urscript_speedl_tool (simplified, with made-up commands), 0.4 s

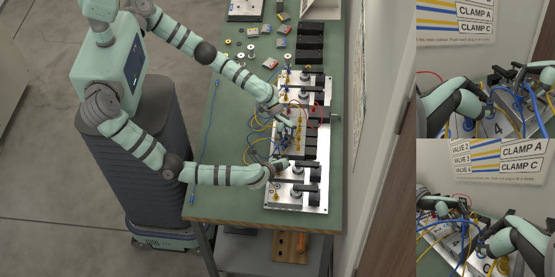R 63 1532 995, -3 71 71, 100 0 4, 2, tips 13 30 105, 13 51 106, 6 37 55. L 91 1534 1067, -20 71 -68, -96 0 28, 2, tips 13 -30 105, 13 -51 105, 6 -37 55. Base. Camera 1615, -11 80 59, 99 13 0

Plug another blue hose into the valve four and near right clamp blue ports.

right: speedl(in_tool([-0.012, 0.001, 0.012, 0.00, 0.00, 0.00]), a=5)
right: rq_move(255)
right: set_thumb([0.002, 0.015, -0.006])
right: set_index([0.003, -0.014, -0.006])
right: set_middle([0.000, 0.000, -0.002])
left: speedl(in_tool([-0.014, 0.002, 0.012, 0.00, 0.00, 0.00]), a=5)
left: rq_move(255)
left: set_thumb([0.002, -0.011, -0.006])
left: set_index([0.001, 0.011, -0.006])
left: set_middle([0.000, 0.000, -0.003])
set_base([0.000, 0.000, 0.000])
